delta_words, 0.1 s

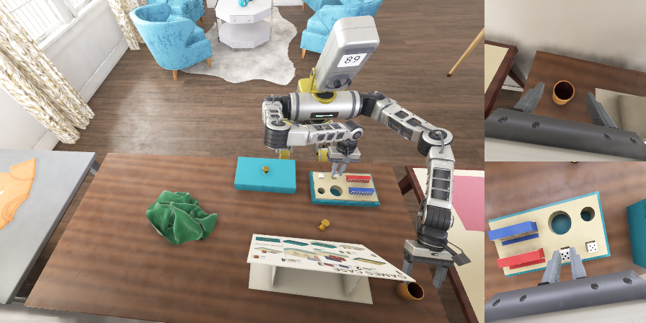R 362 808 491, -3 96 -26, -100 -1 9, 18. L 510 787 77, -10 70 -70, -99 0 14, 78. Base. Camera 1674, -5 82 57, 100 6 0

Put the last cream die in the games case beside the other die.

R right 1 down 10 tipaway 0 close 3 L right 0 B500500500
